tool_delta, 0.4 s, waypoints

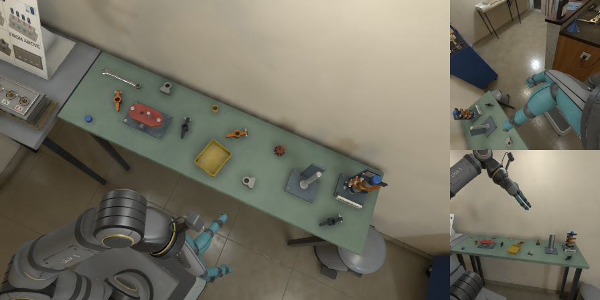R 36 588 15, 70 62 36, 8 44 -90, 81, tips 13 -10 103, 18 89 104, 3 90 105. Base. Camera 1084, 6 95 32, 100 -6 0

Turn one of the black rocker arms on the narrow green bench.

R500500500500500500491i496500500m500463488
